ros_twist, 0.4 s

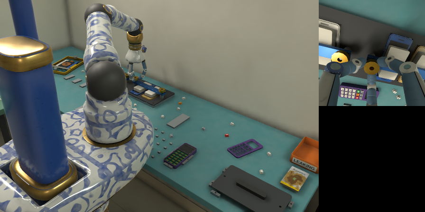R 550 359 865, 0 1 -100, -28 -96 0, 24, tips 0 -20 147, 18 10 146, -17 10 146. Base. Camera -438 -591 1516, 67 54 -51, 64 -77 2

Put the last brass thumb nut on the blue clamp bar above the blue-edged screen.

twist: {linear: {x: 0.000, y: 0.000, z: 0.002}, angular: {x: -0.02, y: 0.01, z: -0.68}}
gripper: {position: 0.009}
thumb: {thumb_x: 0.000, thumb_y: 0.000, thumb_z: 0.000}
index: {index_x: 0.000, index_y: 0.000, index_z: 0.000}
middle: {middle_x: 0.000, middle_y: 0.000, middle_z: 0.000}
cmd_vel: {linear: {x: 0.000, y: 0.000}, angular: {z: 0.000}}
